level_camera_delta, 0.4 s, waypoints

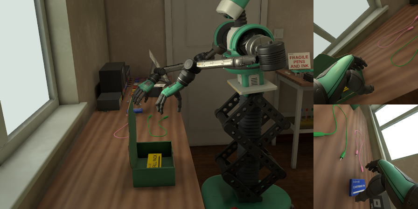R -121 541 1815, -43 90 6, -46 -16 -87, 91, tips 15 -6 125, 21 100 125, 4 100 125, -12 100 122, -28 100 105. L 39 439 1324, 0 100 1, 100 0 2, 62, tips 15 -8 124, 22 -85 126, 4 -85 126, -12 -86 121, -27 -87 109. Base. Camera 1371, -1 30 96, 100 5 0

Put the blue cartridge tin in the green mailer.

R453526519515448521499t500500500i500500500m500500500r500500500l500499500 L500500500500500500501t500500500i500499500m500500500l500500500 B500500500
